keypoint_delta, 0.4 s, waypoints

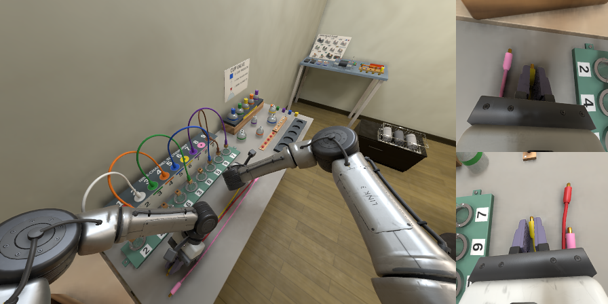R 90 581 442, 39 59 71, 87 0 -49, 12. L -168 581 70, -53 58 -62, -76 0 65, 12. Base. Camera 604, 0 73 69, 100 0 0

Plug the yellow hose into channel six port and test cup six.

R523436520470556448446562455 L483434475547559540531561558 B500500500
